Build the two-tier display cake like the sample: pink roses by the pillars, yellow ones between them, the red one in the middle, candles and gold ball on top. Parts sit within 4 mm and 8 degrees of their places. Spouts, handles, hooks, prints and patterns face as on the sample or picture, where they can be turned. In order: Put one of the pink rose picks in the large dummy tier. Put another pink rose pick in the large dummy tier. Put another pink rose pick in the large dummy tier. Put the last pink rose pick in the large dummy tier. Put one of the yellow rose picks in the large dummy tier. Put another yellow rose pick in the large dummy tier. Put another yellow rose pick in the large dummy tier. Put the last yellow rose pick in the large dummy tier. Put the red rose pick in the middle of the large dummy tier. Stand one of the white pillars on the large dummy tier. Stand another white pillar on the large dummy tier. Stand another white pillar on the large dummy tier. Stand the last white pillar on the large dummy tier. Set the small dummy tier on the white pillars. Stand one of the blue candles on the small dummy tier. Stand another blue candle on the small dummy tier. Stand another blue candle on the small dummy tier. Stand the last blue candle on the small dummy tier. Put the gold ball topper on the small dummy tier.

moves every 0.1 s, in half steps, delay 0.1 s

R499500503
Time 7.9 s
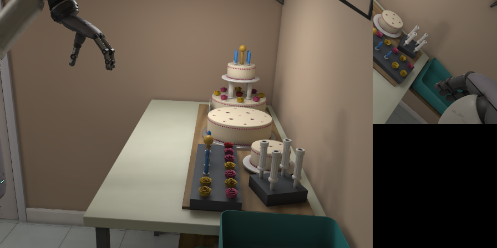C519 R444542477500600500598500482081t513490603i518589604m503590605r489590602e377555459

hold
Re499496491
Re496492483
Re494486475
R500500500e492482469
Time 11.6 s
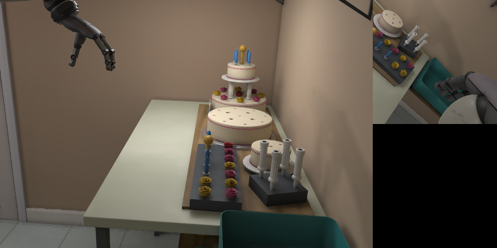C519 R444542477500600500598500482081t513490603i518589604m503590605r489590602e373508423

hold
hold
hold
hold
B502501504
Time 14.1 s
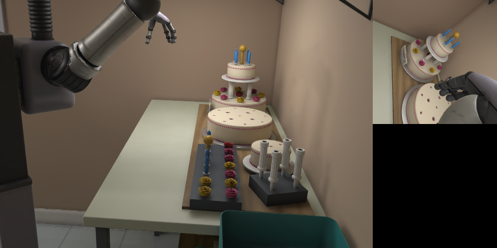C519 R473542610500600500574500567081t513490603i518589604m503590605r489590602e473507521

B528511564
B525510558
B522509551
B519508544
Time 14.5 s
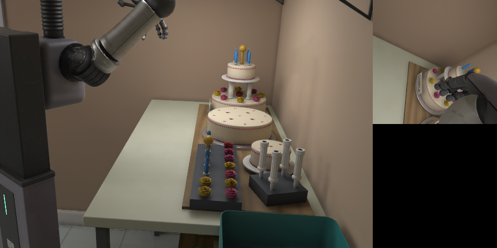C519 R465542636500600500562500579081t513490603i518589604m503590605r489590602e480507548

B516506536
B512504527
B508503519
B504502510
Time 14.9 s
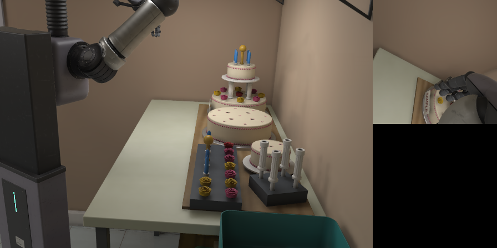C519 R458542648500600500555500584081t513490603i518589604m503590605r489590602e482507562

hold
hold
hold
hold
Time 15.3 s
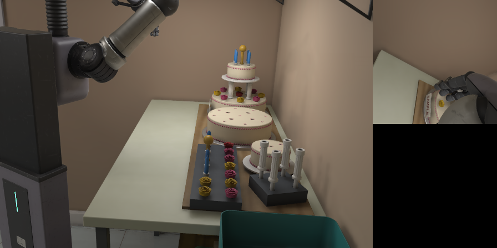C519 R458542648500600500554500584081t513490603i518589604m503590605r489590602e482507562

hold
hold
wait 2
Rr500499500
Ri501500500m501500500r500483501
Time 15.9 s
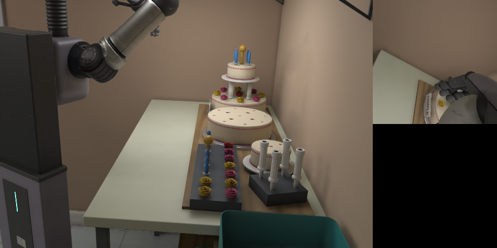C519 R458542648500600500554500584081t513490603i518589604m503590605r489590602e482507562

Ri502500500r501456489
Rm502500500r502447464
Rr502465455
Rr501488466
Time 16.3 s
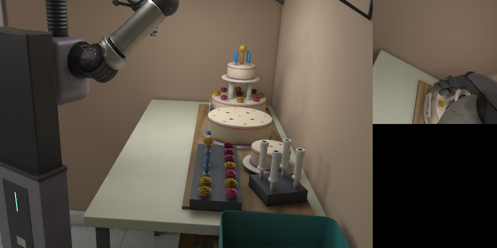C519 R458542648500600500554500584081t513490603i520589604m505590605r491534571e482507562

hold
Rr500500495
hold
R498500501
R500506507501498497500
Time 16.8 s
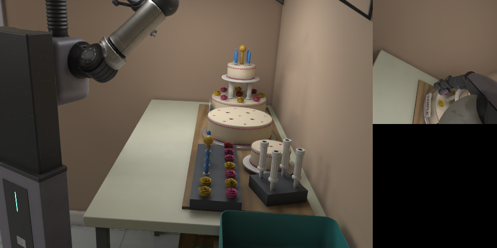C519 R458542649500600500554500584081t513489603i520589604m505590605r491534555e482507562

R502514515501496494500e493494504
R503522524504494491500e488490507
R508530531505492485500e483486511
R512538537505490482500e481484515
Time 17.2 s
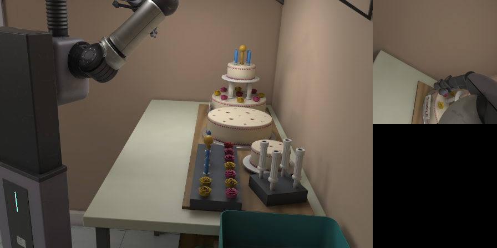C519 R459544651503600501552498585081t513489603i520589604m505590605r491534555e480506564

R518548543505486478500e476482518
R524556546504482473500e471480518
R531564545505478471500e465478520
R540568541503474467500e462476519
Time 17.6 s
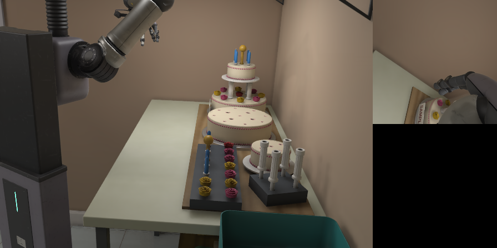C519 R463552658515599504544489589081t513489603i520589604m505590605r491534555e476503567

R549572533500470467500e458474520
R561576521496468464500e455474519
R574578508493466467500e452474518
R590578488488470470500e454476517
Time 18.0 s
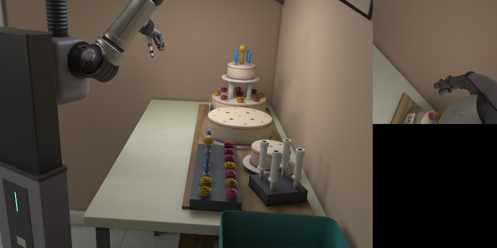C519 R472565663533594508526483595081t513489603i520589604m505590605r491534555e469499570

R607574467483478477500e456478513
R626568444483490487500e463482512
R642558422483502496500e471486507
R656546399487516506500e478490502
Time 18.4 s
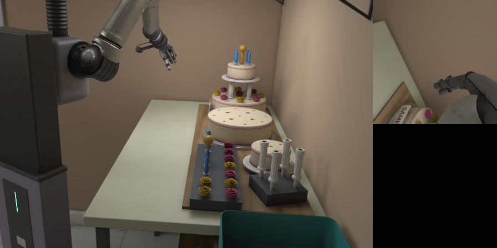C519 R490577658543590504513489599081t513489603i520589604m505590605r491534555e463496572

R663532380492526510500e486492500
R664518363496534512500e487494499
R658502350500538512500e489494498
R646488339503542512500e491494496
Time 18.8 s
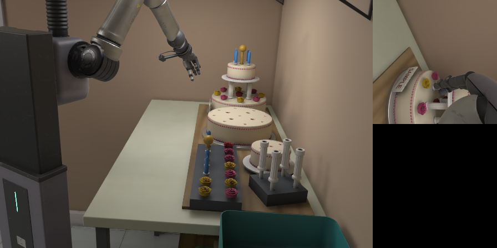C519 R516582638537593495527495596081t513489603i520589604m505590605r491534555e461494572

R633476328507542512500e492496495
R612472322507540512500e496498498
R593476318509538514500e503502501
R571484320511534517500e510508505
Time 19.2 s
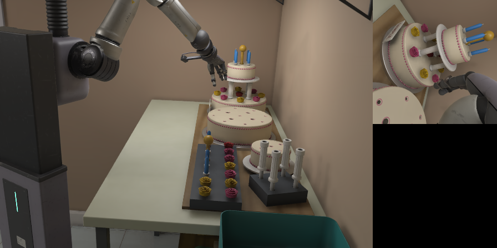C519 R537580610529595491548494587081t513489603i520589604m505590605r491534555e460494571

R550492324510532520500e520512509
R531496329509530522500e525518513
R514494339509528522500e529520515
R502490350508526521500e530522514
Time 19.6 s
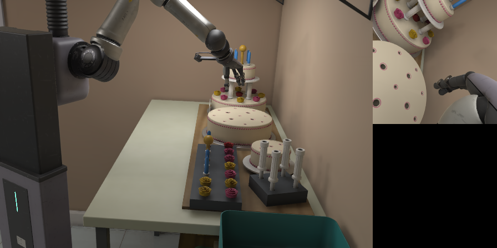C519 R545578581516598493564495577081t513489603i520589604m505590605r491534555e464496572

R493484365509524518500e529522512
R486480381507522515500e526522512
R482476398507520512500e524520511
R480472413505516508500e521518510
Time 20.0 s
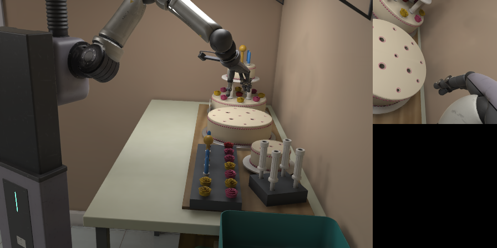C519 R544576560505600497574498568081t513489603i520589604m505590605r491534555e468500574

R480472427504514507500e520516509
R482474442503510505500e516514506
R484478456503508505500e513512506
R488482470502506503500e509510504
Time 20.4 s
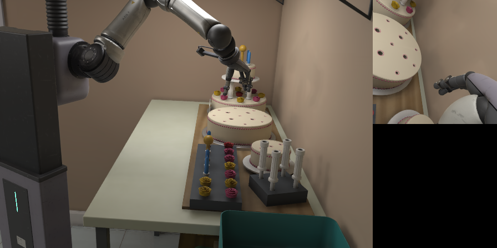C519 R541572548501600500578499562081t513489603i520589604m505590605r491534555e471502575

R491488482
R495492492
hold
hold
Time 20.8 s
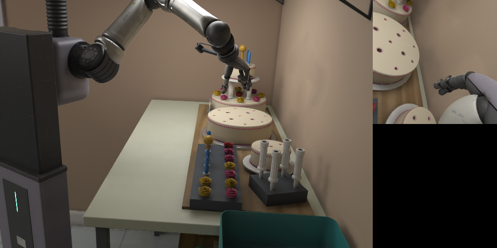C519 R540570545500600500580500560081t513489603i520589604m505590605r491534555e471503575

hold
hold
hold
hold
R496496500
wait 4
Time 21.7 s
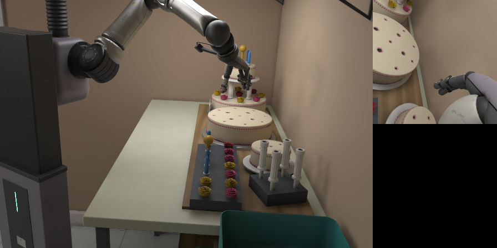C519 R539570545500600500580500560081t513489603i520589604m505590605r491534555e471502575

R498514501t500505501i500492501m500495500
R498532501t500512501i500485501m500488500
R497560499t500512501i500486501m500488500
R497584499t500512500i500489500m500488500e532522494
R497606499t500512500i500489500m500488500e541532490
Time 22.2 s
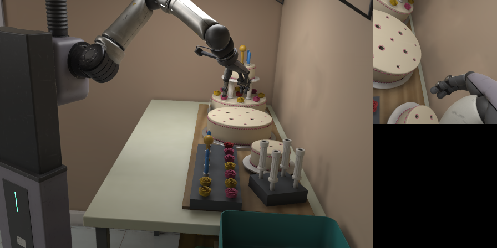C519 R539576545500600500580500560063t513501605i520574606m505578605r491534555e474504574

R496620500t500512500i500491500m500488500e550538485
R496626500t500506500i500499500m500497500e553542478
R494626499498502501500t501519497i500492499m500492498r500500498
R496614498t500500499i500498500m500499500r501500500
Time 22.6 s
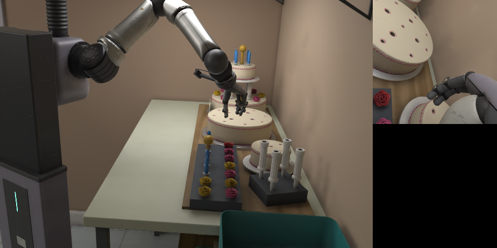C519 R539596544500600500580500560042t513513605i520566606m505567605r491534555e482510571

R496598498t501514497i499490498m500490498r500500499
R496576498t499494501i500502500m500500501r500500501
R497554499
R497532499
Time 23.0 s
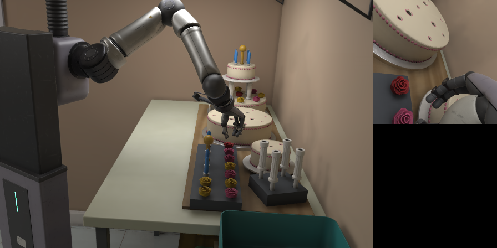C519 R539612544499600500580501560029t513520604i519561605m505562605r492534555e488516567

hold
hold
hold
hold
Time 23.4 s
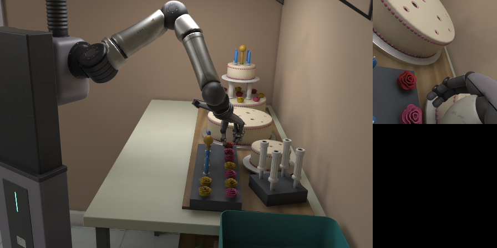C519 R539615544499600500580501560037t512515604i520564605m505564605r492534555e489517567

R498506501
R497516502
R497530502
R498540501t501505500i500496500m500495500
R497538499i500495500e519528493
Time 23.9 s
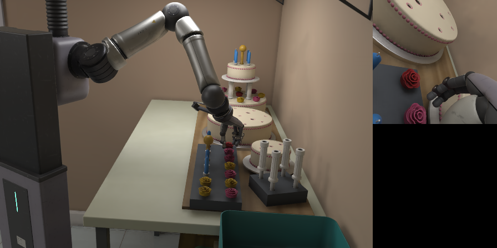C519 R539619544499600500580501560035t512515604i520563605m505563605r492534555e491520565

R497532499t500505500m500495500
R498518501t500504500i500495500m500495500
Rt500499500i501500500m500495500
Rt501504499i500498499m500498499
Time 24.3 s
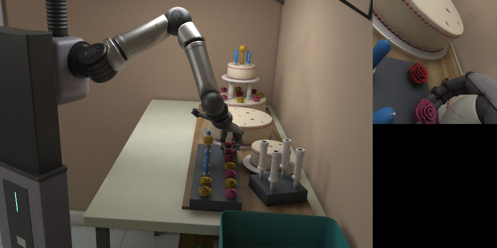C519 R539622544500600500580500560027t512518605i520559605m505557606r492534555e492522565

Rt501513497i499495499m500495498r500500498
Rt502522494i499491498m500493497
Rt502523493i499490498m499491497r500500497
Ri499489497m499490496
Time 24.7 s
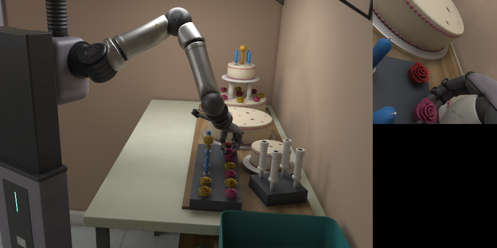C519 R539623544500600500580500560024t513521604i520558605m505557605r492534553e492522565

Rr500500498
Rr500500498
Rm500490497r500500498
R498494501
R498482501r500500498
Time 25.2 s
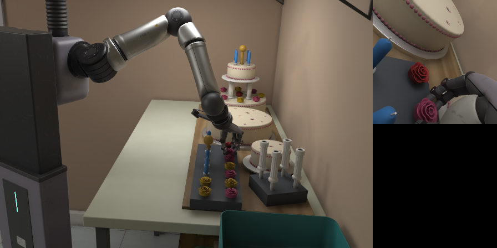C519 R539623544500600500580501560024t513521604i520558605m505557605r492534550e492522565

R498464501
R498448501
R496430509499498498500t501521493r500501499
R496412524500496500500
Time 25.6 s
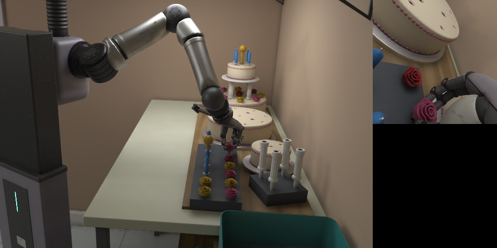C519 R539616544500600500580500560024t513521604i520558605m505557605r492534548e489518567

R494408551500490500500
R493414583500484500500e443458555
R493432609500478500500i498489497r500501499e443468562
R492450626500474500500e445480563
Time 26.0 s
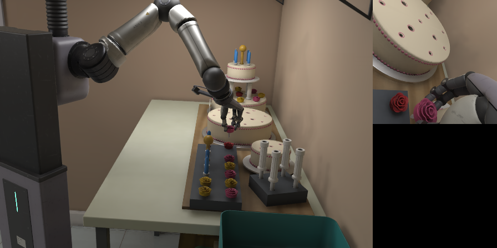C519 R538602555500600500575500566024t512521604i520558605m505557605r492535548e480511575

R493464635500472500500e449488558
R492474637500472500500e454496555
R491480638500470500500e458502553
R492484640502470499500e463506550
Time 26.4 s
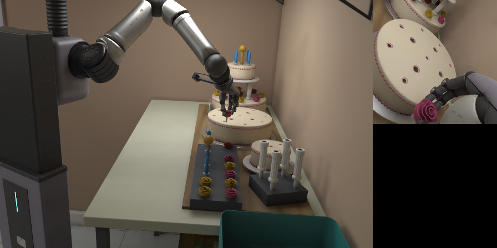C519 R538597577500600499564501577024t512521604i520558605m505557605r492536547e472509585

R492486640502470499500e468510546
R492488640502472499500e471514544
R491492638500472500500e476520541
R491496638500472500500e480524539
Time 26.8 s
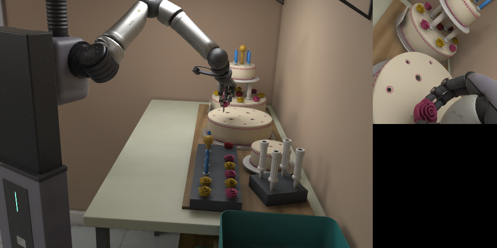C519 R537595600500600499550500586024t512521604i520558605m505557605r492536547e467511593

R492500629500474500500e488528536
R492506614500476500500e494530532
R493514590502482499500e501528523
R494522561502488499500e505526516
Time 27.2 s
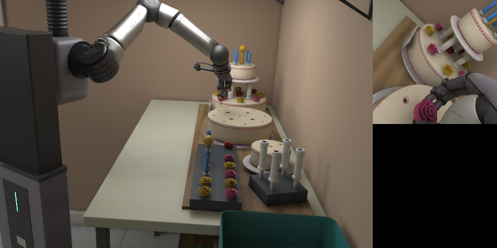C519 R536596619500600499538501593024t512521604i520558605m505557605r492536547e466516598

R495522534502492499500
hold
hold
R498500501
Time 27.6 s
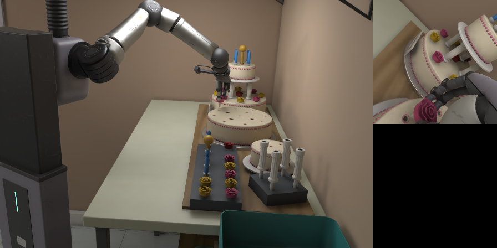C519 R536599624500600500535500594024t512521604i520558605m505557605r492536547e467518599

hold
hold
R496506498
R496512498
R494518499
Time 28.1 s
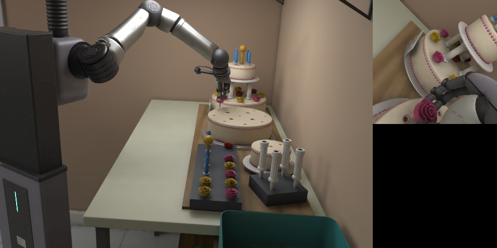C519 R536601624500600500535500594024t512521604i520558605m505557605r492536547e467519599

R494518499
R496518498
R496516498
hold
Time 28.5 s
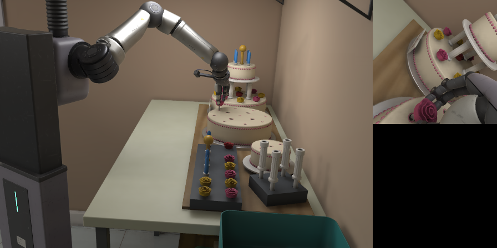C519 R536604624500600500535500594024t512521604i520558605m505557605r492536547e468520599

R497506499
hold
hold
hold
R497512499
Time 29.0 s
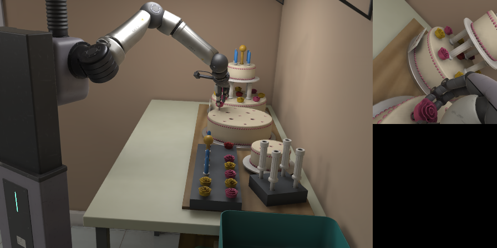C519 R536604623500600500535500594024t512521604i520558605m505557605r492536547e468520599

R497522499
R498528501
R498526501
R498518501t501520494i498488497
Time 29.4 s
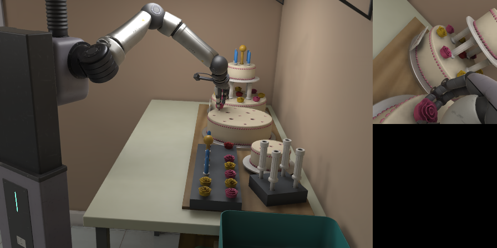C519 R536607623500600500535500594024t512521604i520558605m505557605r492536547e470522599

hold
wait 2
Rt500511498i499494499m500495499
R497504499t500501500i500501500m500500501
R497502499t500499500i500502500m500502500
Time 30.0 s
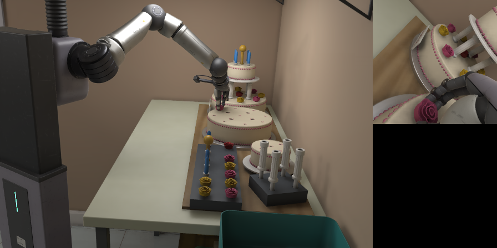C519 R536608624501600500535500594025t512520604i519558605m504557605r492536547e470522599

R497500499t500498500i500503500m500503500
R497496499t500497500i500503500m500504500
R498490501t500495500i500504500m500506500r500499502
R498476501r500499504e490494504
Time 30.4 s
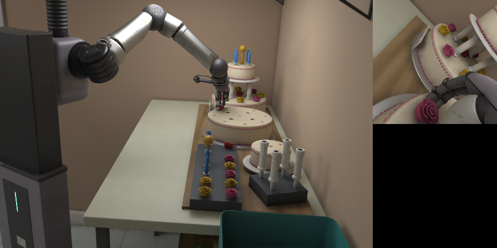C519 R536608624500600500535500594033t512517604i520562605m505562605r492536547e469522599

R498462497500502500500t501498500m501502500r500498505
R497452473500506500500r500499505
R499450446500512500500r500499504
R500464410500518500500r500500503
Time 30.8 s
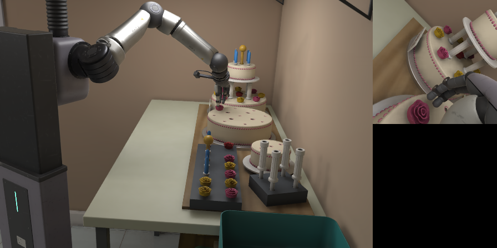C519 R536602620500600500537500593037t513515604i520564605m505564605r492534554e467518598

R500482384500524500500e504466469
R500496370500528500500e514474465
R501506364500528500500e520480464
R500510362500528500500e528484458
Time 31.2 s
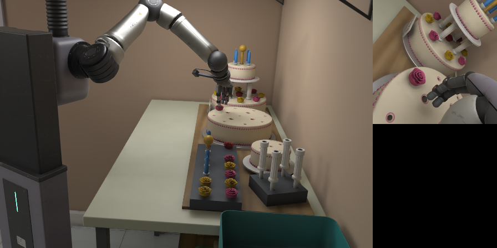C519 R536600601500600500550500586037t513515604i520564605m505564605r492534555e469513593

R500512362500528500500e533488455
R499514361500530500500e537492453
R500516362500530500500e540496451
R500516362498530501500e542502447
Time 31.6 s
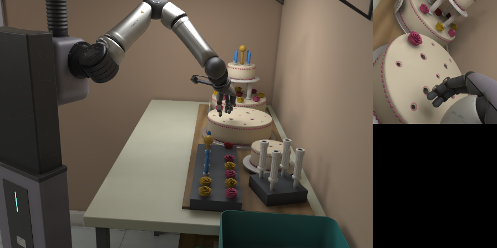C519 R537602578500600501564499577037t513515604i520564605m505564605r492534555e474511585

R500518362498528501500e544506446
R500518362498528501500e546510442
R500520362500528500500e547514439
R501522364500530500500
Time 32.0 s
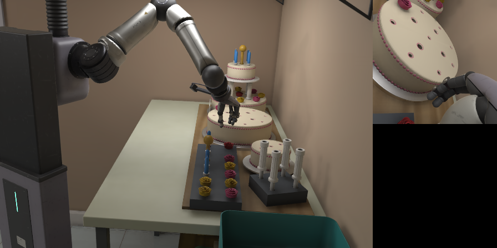C519 R537605555500600500575500566037t513515604i520564605m505564605r492534555e482512576

R502524369499528498500
R502528383499526498500
R499530401497520499500
R498530430500516500500
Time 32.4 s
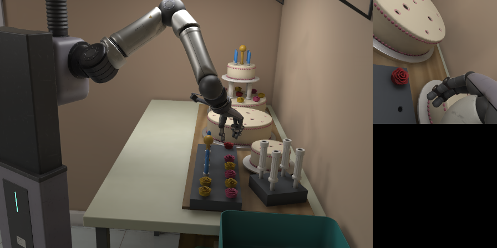C519 R537610535500600500584500554037t513515604i520564605m505564605r492534555e488516565

R498530456
R499520479
hold
hold
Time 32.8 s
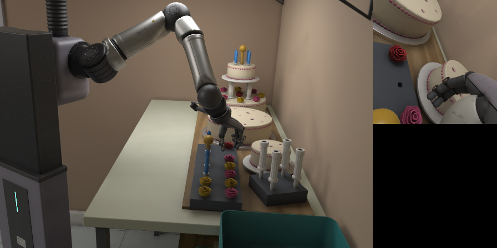C519 R537614530500600501586500551037t513515604i520564605m505564605r492534555e491519560

hold
hold
R498508501
R499518503
R499532503
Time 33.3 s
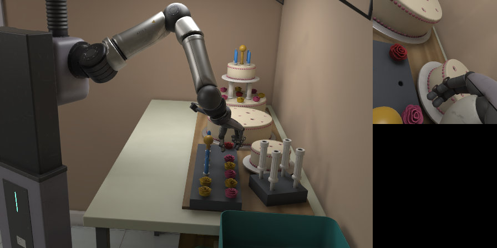C519 R537615530500600500586500551037t513515604i520564605m505564605r492534555e492519560

R499538503t500504500i500496500m500496500
R498538501t500505500i500495500m500495500
R498530501m500495500
R497518499t500504500i500495500m500495500
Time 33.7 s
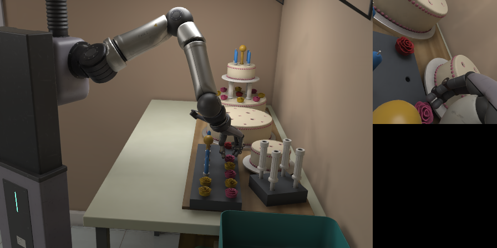C519 R537621530500600501586500551029t513519604i520560605m505559605r492534555e494523558

Rt500499500i500495500m500499500
Rt500504499i500499499m500498499
R498504501t501514497i500496499m500495498r500500498
Rt502522494i499492498m499491497
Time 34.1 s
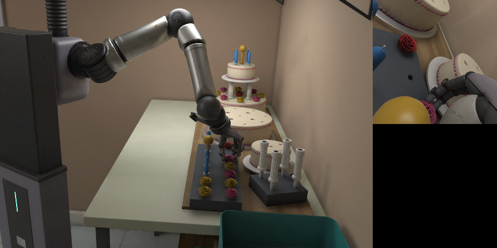C519 R537622530500600500586500551027t513519604i520558605m505558605r492534555e494523557

Rt502522494i499491498m499491497r500500497
Ri499489497m500489496
Rt502521494m500489497r500500498
Rr500500498
